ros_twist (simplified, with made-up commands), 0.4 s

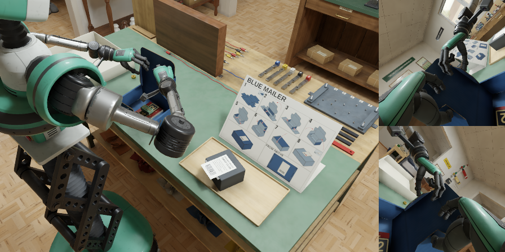R 484 -54 1025, 47 42 -78, 32 73 60, 44, tips 16 18 124, 24 77 125, 6 78 126, -10 40 66, -22 39 59. L 481 68 1026, 49 -41 -77, -33 73 -60, 45, tips 17 -17 124, 24 -77 126, 6 -77 125, -10 -40 66, -22 -39 59. Base. Camera -266 -876 1847, 53 47 -71, 66 -75 0

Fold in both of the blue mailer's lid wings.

right_twist: {linear: {x: 0.000, y: -0.001, z: -0.001}, angular: {x: 0.00, y: 0.00, z: 0.00}}
right_gripper: {position: 0.044}
right_thumb: {thumb_x: -0.003, thumb_y: 0.000, thumb_z: 0.001}
right_index: {index_x: 0.000, index_y: 0.000, index_z: 0.000}
right_middle: {middle_x: 0.000, middle_y: 0.000, middle_z: 0.000}
right_ring: {ring_x: 0.000, ring_y: 0.000, ring_z: 0.000}
right_little: {little_x: 0.000, little_y: 0.000, little_z: 0.000}
left_twist: {linear: {x: 0.000, y: -0.001, z: -0.001}, angular: {x: 0.00, y: 0.00, z: 0.00}}
left_gripper: {position: 0.044}
left_thumb: {thumb_x: -0.003, thumb_y: 0.001, thumb_z: 0.000}
left_index: {index_x: 0.000, index_y: 0.000, index_z: 0.000}
left_middle: {middle_x: 0.000, middle_y: 0.000, middle_z: 0.000}
left_ring: {ring_x: 0.000, ring_y: 0.000, ring_z: 0.000}
left_little: {little_x: 0.000, little_y: 0.000, little_z: 0.000}
cmd_vel: {linear: {x: 0.000, y: 0.000}, angular: {z: 0.000}}
